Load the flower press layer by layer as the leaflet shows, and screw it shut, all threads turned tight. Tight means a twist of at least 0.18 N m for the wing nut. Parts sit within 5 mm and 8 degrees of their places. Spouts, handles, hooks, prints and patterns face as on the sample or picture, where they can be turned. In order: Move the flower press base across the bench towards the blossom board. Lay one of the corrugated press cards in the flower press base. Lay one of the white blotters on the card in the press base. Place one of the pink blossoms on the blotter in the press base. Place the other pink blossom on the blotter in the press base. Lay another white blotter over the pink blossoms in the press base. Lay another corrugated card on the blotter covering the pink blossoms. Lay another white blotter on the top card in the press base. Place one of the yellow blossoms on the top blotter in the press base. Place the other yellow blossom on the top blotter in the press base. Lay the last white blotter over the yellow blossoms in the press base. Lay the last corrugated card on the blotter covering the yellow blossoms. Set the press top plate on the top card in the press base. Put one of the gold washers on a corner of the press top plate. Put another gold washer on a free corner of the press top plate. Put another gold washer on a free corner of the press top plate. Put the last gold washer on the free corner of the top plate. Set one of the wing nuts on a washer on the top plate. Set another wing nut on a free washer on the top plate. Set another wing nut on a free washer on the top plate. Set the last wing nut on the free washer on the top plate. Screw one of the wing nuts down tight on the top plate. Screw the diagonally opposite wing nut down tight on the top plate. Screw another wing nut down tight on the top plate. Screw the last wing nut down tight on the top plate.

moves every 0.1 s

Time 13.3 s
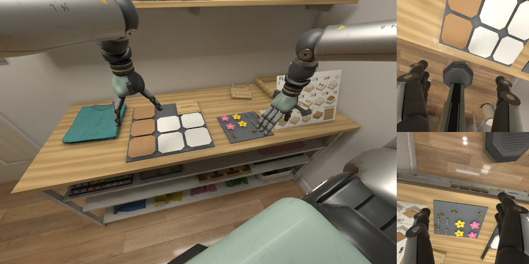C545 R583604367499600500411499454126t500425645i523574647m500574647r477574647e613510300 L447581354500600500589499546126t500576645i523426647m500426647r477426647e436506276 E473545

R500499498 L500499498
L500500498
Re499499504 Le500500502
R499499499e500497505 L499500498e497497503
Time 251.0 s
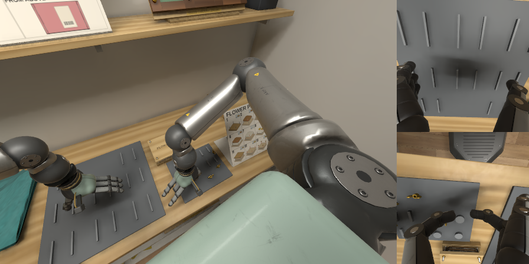C549 R489657309499600500421499439024t500478629i523600632m500520631r477602629e540554353 L402649294500600500412500453126t500592634i523410636m500410636r477410637e372544236 E466549

R503492530500526500500
R503498537499532500500
R503501536499531500500
R503502530500526500500
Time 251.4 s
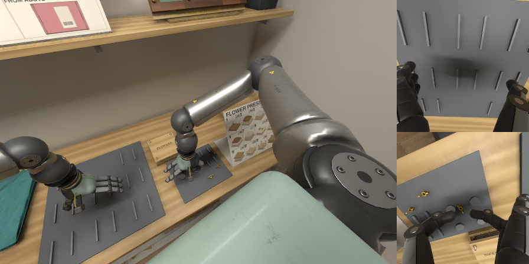C549 R490656323499600499402499478024t500478629i523600632m500520631r477602629e551553353 L402649294500600500412500453126t500592634i523410636m500410636r477410637e371544236 E466549

R502501522501520500500
R502500513500513500500e504498500
R501499506500506500500
hold
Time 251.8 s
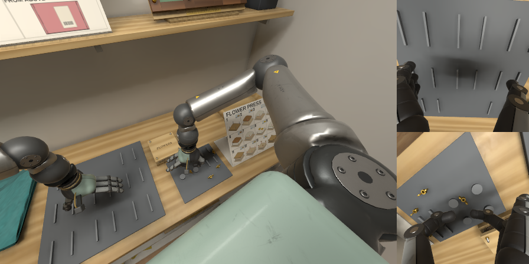C549 R491656331499600499400499500024t500478629i523600632m500520631r477602629e554553353 L402649294500600500412500453126t500592634i523410636m500410636r477410637e371544236 E466549

hold
hold
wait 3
R500499499500491500500
R500499499500481500500
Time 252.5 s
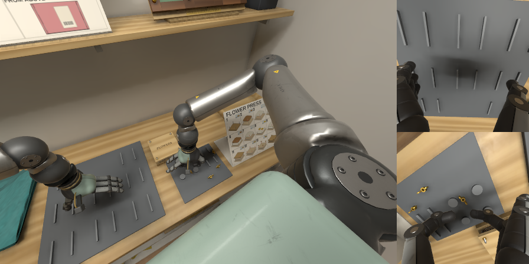C549 R491656331499600499401499490024t500478629i523600632m500520631r477602629e554553353 L402649294500600500412500453126t500592634i523410636m500410636r477410637e371544236 E466549

R500499500501473500500
R500499500501467500500
R500499500500463500500e496494500
R500500500500464500500
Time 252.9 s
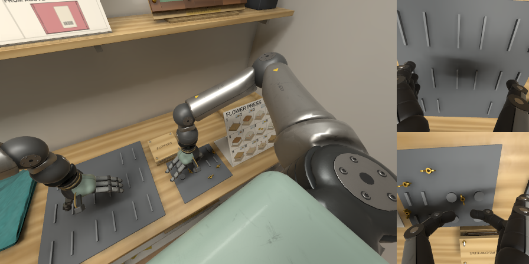C549 R491656331499600499414499449024t500478629i523600632m500520631r477602629e553551353 L402649294500600500412500453126t500592634i523410636m500410636r477410637e371544236 E466549

R500500499500470500500
R501499499500477500500
R501499500500487500500
hold
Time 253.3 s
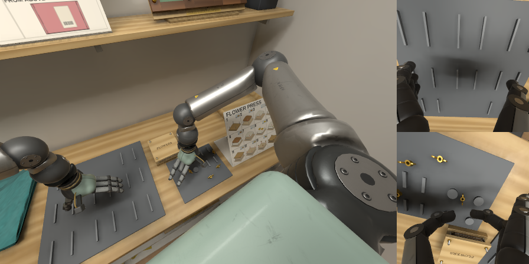C549 R491656331499600499437499422024t500478629i523600632m500520631r477602629e553550353 L402649294500600500412500453126t500592634i523410636m500410636r477410637e371544236 E466549

R500499499
hold
hold
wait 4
R501506499
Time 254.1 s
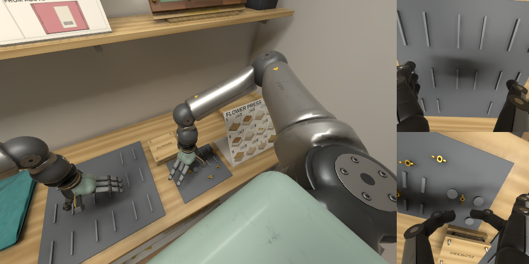C549 R490656331499600499437499422024t500478629i523600632m500520631r477602629e553550353 L402649294500600500412500453126t500592634i523410636m500410636r477410637e371544236 E466549

R500514499
R500521498
R499524498
R500521498e492510500
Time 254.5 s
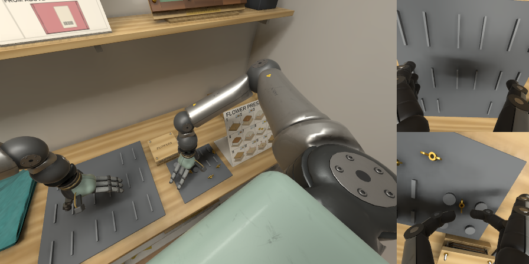C549 R490666331500600499437499422024t500478629i523600632m500520631r477602629e551556353 L402649294500600500412500453126t500592634i523410636m500410636r477410637e371544236 E466549

R500516499
R500512499
R500510499
R501506500
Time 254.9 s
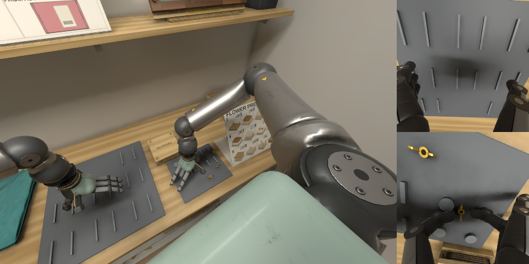C549 R490671331499600499437499422024t500478629i523600632m500520631r477602629e549558353 L402648294500600500412500453126t500592634i523410636m500410636r477410637e371543236 E466549

hold
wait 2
Rt500503500i500503497m500496499
Rt500505500m500495499
Rm500495500
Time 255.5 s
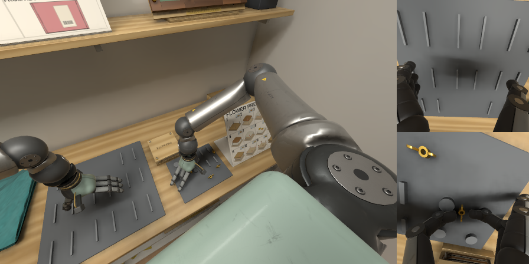C549 R490671331499600499437499422019t500480629i523600632m500517630r477602629e549558353 L402648294500600500412500453126t500592634i523410636m500410636r477410637e371543236 E466549

Rt500504500i500503497m500495500
Rt500503500m500495500
Rt500503500i500503497m500495500
Rt500503500m500495500
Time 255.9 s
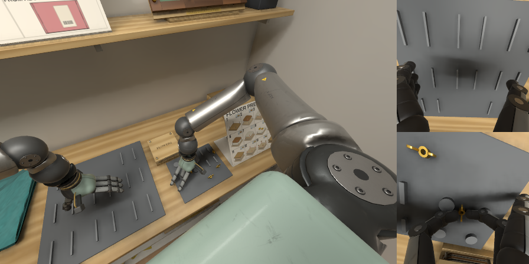C549 R490671331499600499437499422009t500484629i523599632m500511630r477602629e549558353 L402648294500600500412500453126t500592634i523410636m500410636r477410637e371543236 E466549

Rt500504500m500495500
Rt500504500m500495500
Rt500500499m500498499
Rt500502498i500502499m500495497r500497503
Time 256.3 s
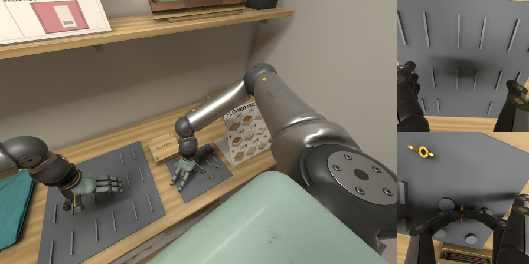C549 R490671331499600499437499422006t500485630i523599632m500509631r477602629e549558353 L402648294500600500412500453126t500592634i523410636m500410636r477410637e371543236 E466549

Rt500503497i500498502m500495496r500494505
R500495499t500504498i500495504m500494497r500494505
R500487499i500494505r500494505
R501478499i500495504r500494505
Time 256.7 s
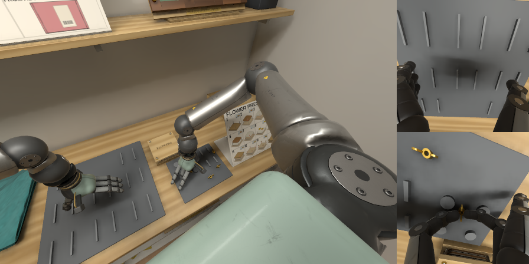C549 R490668331499600499437499422006t500485629i523595636m500509631r477596635e550557352 L402648294500600500412500453126t500592634i523410636m500410636r477410637e371543236 E466549

R501471499r500493505
R499468500500499499500i500498502r500497502
R496467502501498499500
R484472511501490500500r500498501e490479500
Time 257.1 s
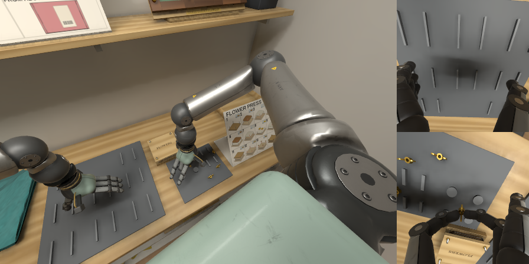C549 R489654332499600500440499420006t500485629i523591638m500509631r477591638e551550353 L402648294500600500412500453126t500592634i523410636m500410636r477410637e371544236 E466549

R465483523500477500500i500499501r500497502
R452491532500467499500i500498501r500496502
R445495536500463499500
R445495537500463500500r500497502e447493491
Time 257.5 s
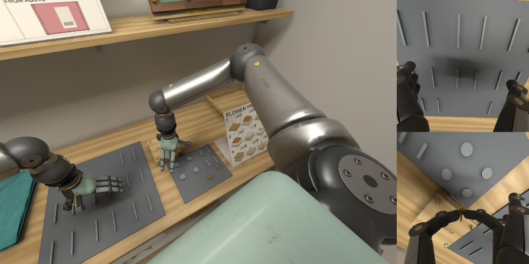C549 R467651346500600499485499401006t500485629i523589640m500509631r477587641e536545351 L402649294500600500412500453126t500592634i523410636m500410636r477410637e372544236 E466549

R444495537500462500500i500497501r500496502e445491487
R446494536501463501500e442496482
R448495535501465500500i500496502r500498501e441501477
R451496534501467500500i500495503r500498501
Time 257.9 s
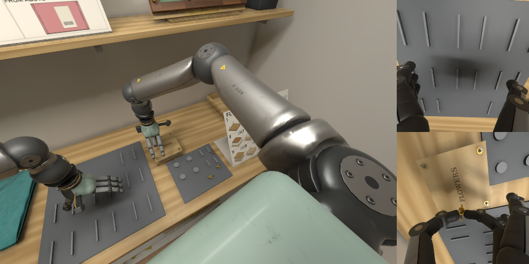C549 R443649363500600499539499408006t500485629i523585641m500509631r477583643e511543344 L402649294500600500412500453126t500592634i523410636m500410636r477410637e371544236 E466549

R458498530501471501500
R469502522500479501500e456524473
R484509511501489501500e473528482
R497513502e489524493
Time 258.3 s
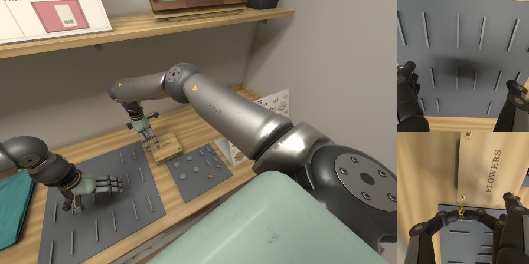C549 R432651370500600499562500421006t500485629i523582643m500509631r477582643e494551333 L403649294500600500412500453126t500592634i523410636m500410636r477410637e372544236 E466549

R504507501e497511498
R504503500e497506499
Re497504498
hold
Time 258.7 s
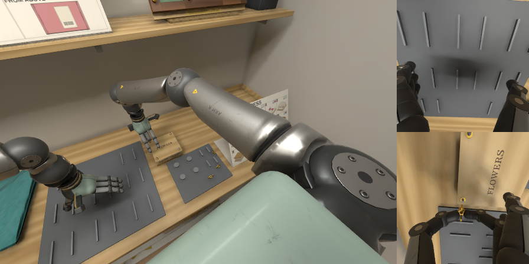C549 R432653371499600500561500421006t500485629i523582643m500509631r477582643e493553333 L403649294500600500412500453126t500592634i523410636m500410636r477410637e372544236 E466549

hold
hold
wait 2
R503499498
R504498498
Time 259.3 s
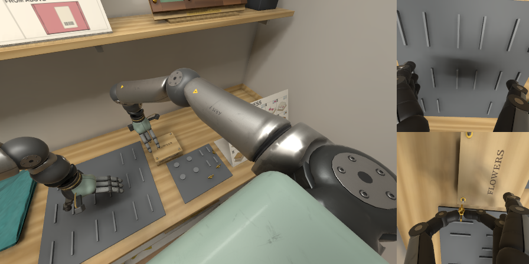C549 R432653371499600500561500421006t500485629i523582643m500509631r477582643e493553333 L403649294500600500412500453126t500592634i523410636m500410636r477410637e372544236 E466549

R503498499
hold
hold
hold
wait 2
